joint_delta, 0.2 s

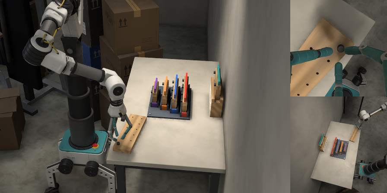R joints 64 92 -98 115 75 -59 -153, 351 -542 66, 0 1 -100, -100 -1 0, 26, tips 0 -19 199, 17 9 200, -17 10 199. Torso joints 520. Base. Camera 673 -2068 1381, -10 82 -57, 99 13 0

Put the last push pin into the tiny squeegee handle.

R496501498492498507493501t500500500i500500500m500500500 B500500500
